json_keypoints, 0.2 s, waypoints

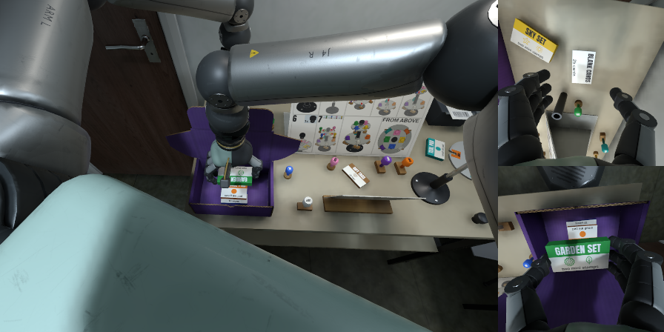R 355 186 139, 0 1 -100, -39 92 1, 85, tips 0 -55 145, 23 48 146, 0 48 146, -23 48 146. L 597 296 115, -2 0 -100, 90 43 -1, 93, tips 0 56 145, 23 -55 147, 0 -55 147, -23 -54 147. Base. Head 25 60. Camera 116 31 665, 45 21 -87, 42 -91 0
{"right": {"points": [354.8, 184.0, 258.8, 375.1, 137.1, 138.2, 334.4, 234.2, 139.5], "thumb": [0.0, -54.7, 144.8], "index": [23.0, 48.1, 146.4], "middle": [0.0, 48.4, 146.3], "ring": [-23.0, 48.0, 146.3]}, "left": {"points": [598.7, 295.1, 235.0, 648.0, 319.8, 114.3, 545.7, 271.4, 115.7], "thumb": [0.0, 56.2, 145.2], "index": [23.0, -54.7, 146.9], "middle": [0.0, -54.7, 146.8], "ring": [-23.0, -54.4, 146.5]}, "base": [0.0, 0.0, 0.000], "head": [0.437, 1.044]}

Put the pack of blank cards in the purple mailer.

{"right": {"points": [355.5, 183.6, 258.0, 372.9, 143.6, 137.4, 338.0, 226.9, 138.6], "thumb": [0.0, -41.9, 145.4], "index": [23.0, 41.0, 146.4], "middle": [0.0, 41.2, 146.3], "ring": [-23.0, 40.9, 146.3]}, "left": {"points": [598.6, 294.5, 234.7, 648.0, 319.1, 114.0, 545.6, 270.7, 115.3], "thumb": [0.0, 55.3, 145.2], "index": [23.0, -55.0, 146.8], "middle": [0.0, -54.6, 146.7], "ring": [-23.0, -53.6, 146.5]}}
